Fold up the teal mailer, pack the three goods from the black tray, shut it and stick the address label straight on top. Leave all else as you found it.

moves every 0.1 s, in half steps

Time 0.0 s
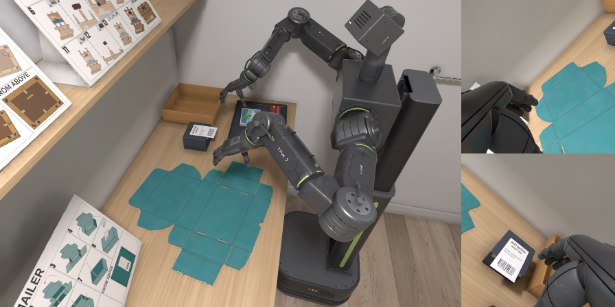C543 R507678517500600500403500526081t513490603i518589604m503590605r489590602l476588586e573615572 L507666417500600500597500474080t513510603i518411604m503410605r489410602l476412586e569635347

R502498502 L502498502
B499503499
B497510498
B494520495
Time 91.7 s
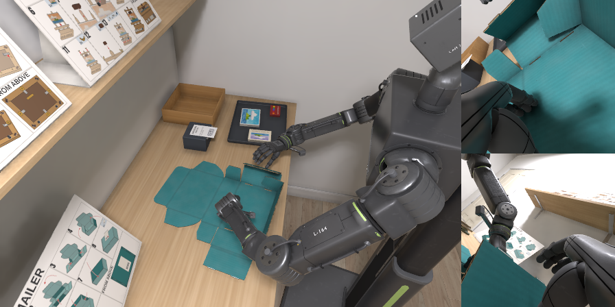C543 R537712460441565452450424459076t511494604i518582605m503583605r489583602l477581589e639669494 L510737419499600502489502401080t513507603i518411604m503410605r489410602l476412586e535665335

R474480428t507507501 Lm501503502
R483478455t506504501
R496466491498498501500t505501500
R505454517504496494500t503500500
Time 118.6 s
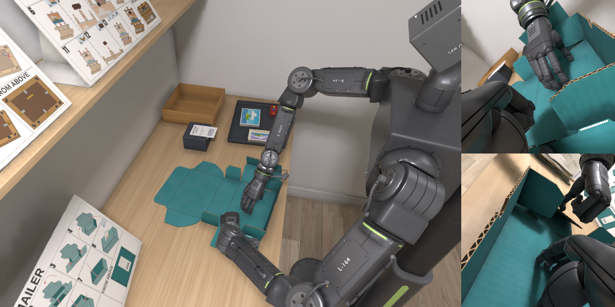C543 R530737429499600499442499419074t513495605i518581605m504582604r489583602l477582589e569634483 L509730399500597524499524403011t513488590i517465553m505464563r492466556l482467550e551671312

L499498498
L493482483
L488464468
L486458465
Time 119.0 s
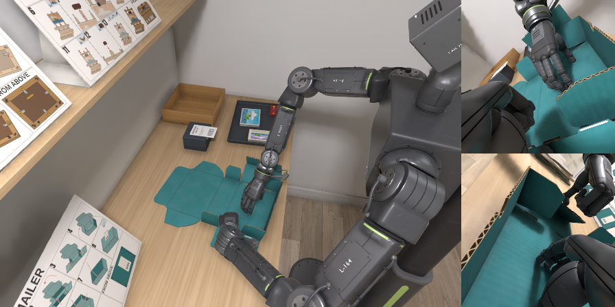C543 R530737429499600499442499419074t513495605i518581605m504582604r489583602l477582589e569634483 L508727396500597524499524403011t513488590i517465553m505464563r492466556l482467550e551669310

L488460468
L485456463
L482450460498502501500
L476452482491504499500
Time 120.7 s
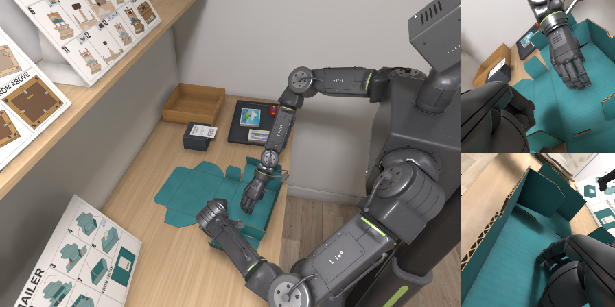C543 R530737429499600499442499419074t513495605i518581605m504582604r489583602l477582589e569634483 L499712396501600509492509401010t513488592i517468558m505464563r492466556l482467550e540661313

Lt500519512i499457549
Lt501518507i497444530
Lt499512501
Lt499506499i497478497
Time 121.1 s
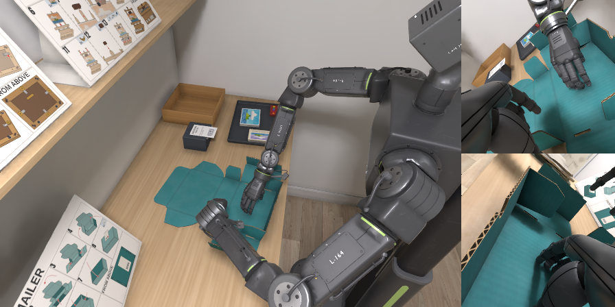C543 R530737429499600499442499419074t513495605i518581605m504582604r489583602l477582589e569634483 L499712396501600509492509401054t514508604i515419606m505463563r492466556l482467550e540661313

Li498492498
hold
hold
L485498510498502501500t500495501i500504501
L472498522496506500500
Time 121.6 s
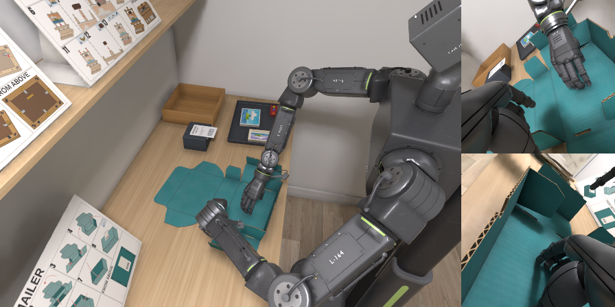C543 R530737429499600499442499419074t513495605i518581605m504582604r489583602l477582589e569634483 L498712396501600508492508401060t513510603i513412604m505464563r492466556l482467550e539661313

L462498530494508500500t500494501
L459498533494508500500t500493501i500507501
L459500531494508502500t500494500
L460502530494508502500t499495500i499506500
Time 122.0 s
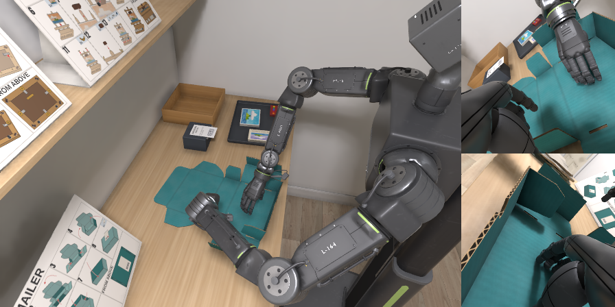C543 R530737429499600499442499419074t513495605i518581605m504582604r489583602l477582589e569634483 L491712401501600505487505401048t513502605i513420606m505463563r492466556l482467550e535661323

L460506530493508503500t500496500i500504500
L464512529492506501500t500495500i500504500
L469524525494506502500t500495500i500505500
L477536518496504501500t500495500
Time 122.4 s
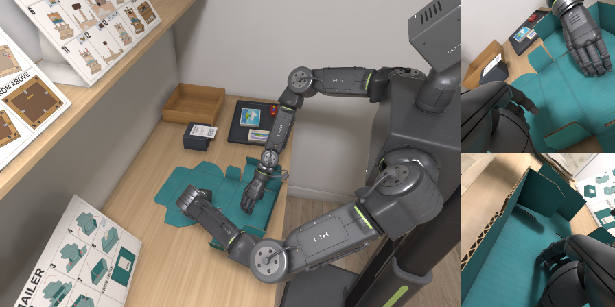C543 R530737429499600499442499419074t513495605i518581605m504582604r489583602l477582589e569633483 L485714406501600501483501402039t513496604i513425606m505463563r492466556l482467550e531659333

L485544510t500496500i500504500
L493548505t500496500i500504500
L499550503t500497500i500505500
L501548502t500497500i500504500
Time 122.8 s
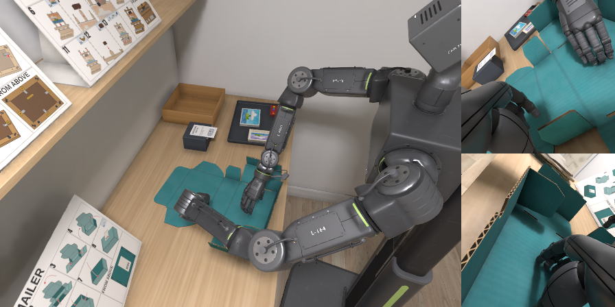C543 R530737429499600499442499419074t513495605i518581605m504582604r489583602l477582589e569633483 L483722408500600500482500402032t513492604i513430605m505463563r492466556l482467550e531661339

L500534500t500496500i500505500
L500518500t500496500i500505500
Lt500496500i500505500
Lt500496500i500505500
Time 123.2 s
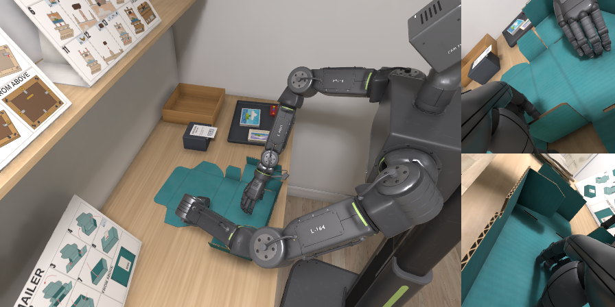C543 R530737429499600499442499419074t513495605i518581605m504582604r489583602l477582589e569633483 L483726408500600500482500402025t513488604i513436606m505464562r492466556l482467550e532662341

Lt500496500i500505500
Lt500496500i500506500
Lt500496500i500506500
Lt500496500i500506500
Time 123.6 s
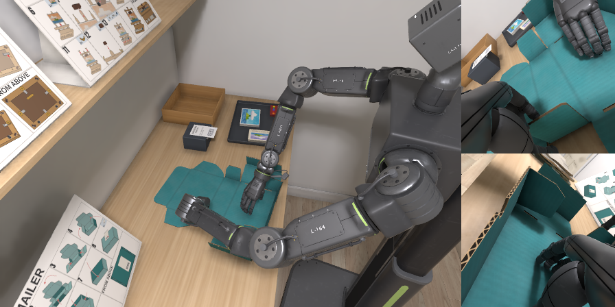C543 R530737429499600499442499419074t513495605i518581605m504582604r489583602l477582589e569633483 L483726408500600500482500402018t513483605i513442606m505464562r492466556l482467550e532662341

Lt500496500i500506500
Lt500496500i500506500
Lt500495500i501506500
Lt500495500i501506500
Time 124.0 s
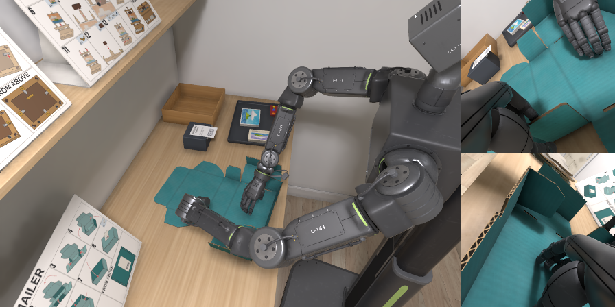C543 R530737429499600499442499419074t513495605i518581605m504582604r489583602l477582589e569633483 L483726408500600500482500402010t513479605i513448606m505464562r492466556l482467550e532662341

Lt500495500i500501499
Lt500495500
Lt500495500
Lt500495500
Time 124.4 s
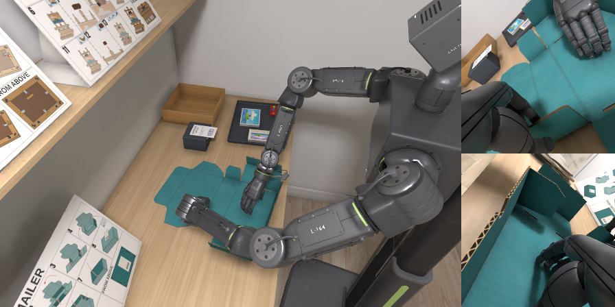C543 R530737429499600499442499419074t513495605i518581605m504582604r489583602l477582589e569633483 L483726408500600500482500402004t513473605i513449605m505464562r492466556l482467550e532662341

Lt500495500i500499500
Lt500495500
Lt500495500
Lt500495500
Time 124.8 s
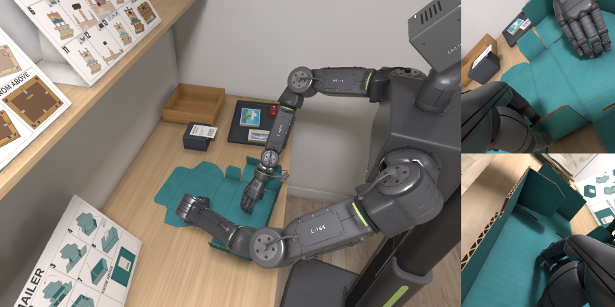C543 R530737429499600499442499419074t513495605i518581605m504582604r489583602l477582589e569633483 L483726408500600500482500402000t513467605i513449605m505464562r492466556l482467550e532662341

Lt500497499i500502500
Lt501488495i502512496m500500499r500500498l500500499
Rt500501500i500502500m500501501r500501500l500502499 L503500501t502479490i504522491m500500497l500500498
Rt500498500i500504500m500503502r500503500l500503498 L510494503500500504500t502480490r500500497l501500498
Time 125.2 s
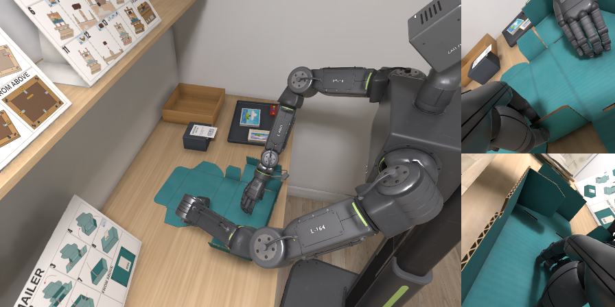C543 R530737429499600499442499419074t513495605i518581605m504582604r489583602l477582589e569633483 L483726408500600500482500402000t513463603i514452604m505463561r492466554l482467549e532662341

Rt500495499i500506499m500505501r500505500l500505497 L518488502501500508500t502483492i503517493m500500497l501500498
Rt500494499i500508499m500507501r500506500l500506497 L525484497502500510500t502489495i502510496m500500497r500500498l501500498
Rt500494498i500506498m499508501 L532482490503500514500t502490496r500500498e513504441
Rt500494498i500504499m499510501l499504498 L542482486504500516500t503489495i502512495m500500497r500500498l500500498
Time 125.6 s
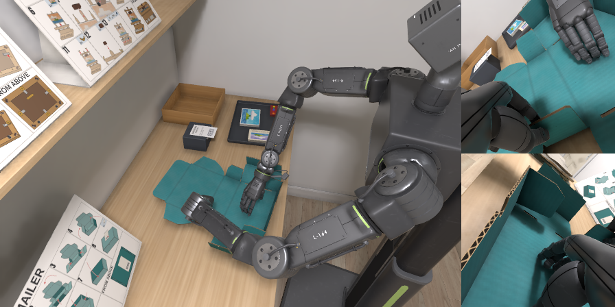C543 R530737429499600499442498419080t513493604i518588604m504583604r489589602l477586587e569634483 L486724407494600501482500402000t512462603i514452605m506463557r492466552l483467547e533663334

Rt500494498i500501500m499511501 L550484480503500518500t503486494i502515494r500500498l500500498
Rm499512501 L557488480503502518500t505483492i503518492m500500498r500500498
Rm498512502 L560496479504502520500t506480490i504520491m500500498r500500498l500500498
L560506479504502520500t506478488i504522489r500499498
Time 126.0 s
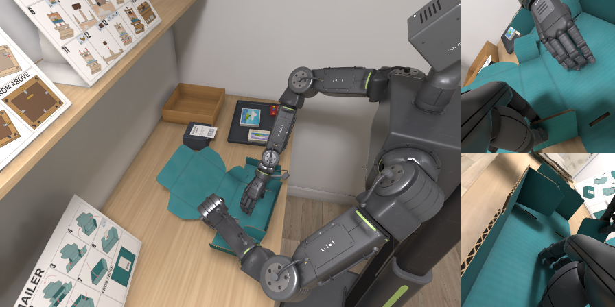C543 R530737429498600498442498419081t513488603i518589604m505586604r489590602l476588586e570634484 L494721404482598503482500402000t511462603i514452605m506463555r492466550l482467545e538664322

Rm497512501 L558514477504500520500t507475486i505524487m500499498l500499499
Rm497513500 L554522479503500518500l500499499
Rt500502500 L547528482504500516500t507476487r500499499
Rt500502501m497514499 L539530485503502514500l500499499
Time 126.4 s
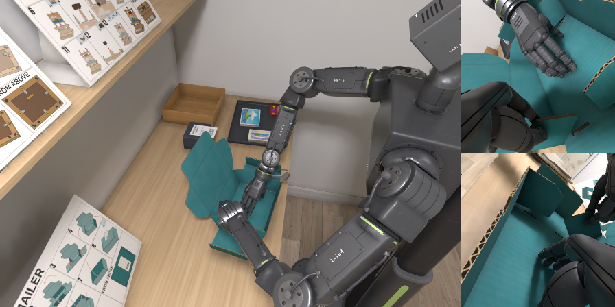C543 R530737429497600498442497419081t513487602i518589604m504587606r489590602l476588586e571635485 L503723401470595505482500402000t511461603i514452605m506462553r492465548l482466543e544666313

Rm496514499 L531530486503502512500
Rt501501501m496514498 L523528489502500510500
Rt500501501 L516524492500500506500t507476487r499499499
Rt500502501
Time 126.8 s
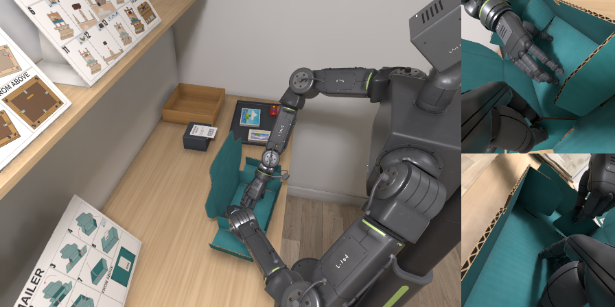C543 R530738429498600499442498419081t513487602i518589604m501601604r489590602l476588586e570635484 L507727400464593507482501402000t512462603i514452605m506462553r492465547l482465543e548667310

R502492499t500504501m500498500
R502448499m500496501
R503404501t500504501m501493501
R504374505498500501500t500501500m502492501
